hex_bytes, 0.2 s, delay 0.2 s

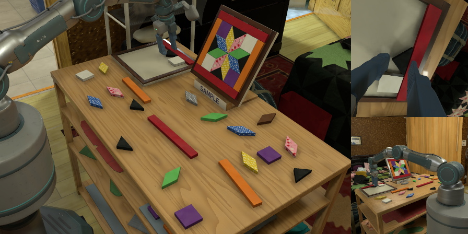R 0 787 1536, 19 97 13, 80 -23 56, 42. Base. Camera 840, 1 61 79, 100 -2 0

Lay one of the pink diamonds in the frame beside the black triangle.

70162874B8087D989E76B800800800
